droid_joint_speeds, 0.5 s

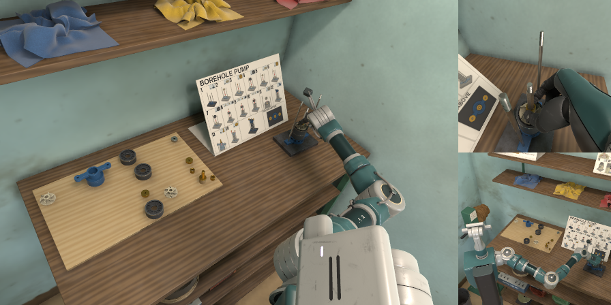R joints 108 137 -94 80 -140 60 -82, 11 -857 122, 41 -41 -82, -70 -71 0, 5, tips 16 32 124, 16 61 125, 6 44 66, -10 42 59, -22 40 53. Torso joints 719. Base. Camera 226 129 886, 4 -69 -72, -98 -18 12

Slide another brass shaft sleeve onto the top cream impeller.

[0.00, 0.00, 0.00, 0.00, 0.00, 0.00, 0.00, 0.89, 0.000, -0.015, 0.002, -0.002, 0.018, 0.003, 0.000, 0.000, -0.002, 0.000, 0.000, 0.000, 0.000, 0.000, 0.000, 0.000, 0.000, 0.000, 0.000]
